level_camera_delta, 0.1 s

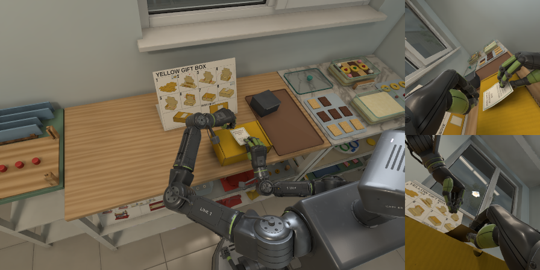R 270 878 593, -29 27 92, 1 -96 28, 0, tips 14 41 124, 21 52 125, 4 54 124, -12 53 121, -27 51 110. L 193 829 640, 40 88 24, -76 47 -45, 0, tips 15 -42 123, 22 -51 126, 4 -49 125, -12 -51 122, -27 -53 109. Base. Camera 980, 6 82 58, 100 -7 0

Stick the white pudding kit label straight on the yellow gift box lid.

R501499499497499498500t500505498i500496499m500498499r500500500l500500500 L500500500t500499500i500501499m500500500r500500500l500499500 B500500500
